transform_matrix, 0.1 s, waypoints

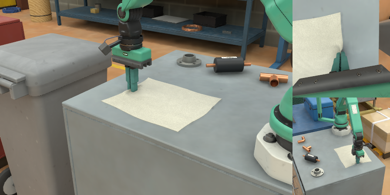R 395 291 933, 0 0 -100, 74 67 0, 2. Camera -468 369 1310, 89 -12 -43, -14 -99 -1
matrix: -0.674 0.739 -0.001 0.395 0.739 0.674 -0.001 0.291 0.000 -0.002 -1.000 0.933; gripper: 0.002

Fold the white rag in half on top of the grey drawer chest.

matrix: -0.681 0.732 -0.002 0.384 0.732 0.681 -0.001 0.281 0.001 -0.002 -1.000 0.956; gripper: 0.000
